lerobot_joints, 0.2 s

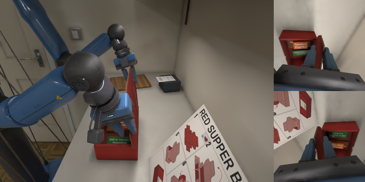R joints 5 21 101 18 -106 -94, 596 -195 198, 28 27 -92, -95 -7 -31, 26. L joints -7 18 107 11 -104 -76, 574 112 198, 32 -22 -92, 95 7 31, 25. Torso joints 803. Base. Camera 657 -509 518, -9 86 -51, 100 10 -1
{"right_j1.pos": 4.8, "right_j2.pos": 21.5, "right_j3.pos": 101.3, "right_j4.pos": 17.5, "right_j5.pos": -106.2, "right_j6.pos": -94.0, "right_grip.pos": 28, "left_j1.pos": -7.3, "left_j2.pos": 17.5, "left_j3.pos": 107.4, "left_j4.pos": 10.5, "left_j5.pos": -104.0, "left_j6.pos": -76.4, "left_grip.pos": 26, "t1.pos": 803.1, "forward.pos": 0.0, "left.pos": 0.0, "turn_left.pos": 0.0}

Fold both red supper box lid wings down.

{"right_j1.pos": 4.8, "right_j2.pos": 19.7, "right_j3.pos": 103.7, "right_j4.pos": 17.3, "right_j5.pos": -106.5, "right_j6.pos": -93.0, "right_grip.pos": 0, "left_j1.pos": -7.4, "left_j2.pos": 15.9, "left_j3.pos": 109.3, "left_j4.pos": 10.5, "left_j5.pos": -104.0, "left_j6.pos": -75.1, "left_grip.pos": 0, "t1.pos": 803.0, "forward.pos": 0.0, "left.pos": 0.1, "turn_left.pos": 0.0}
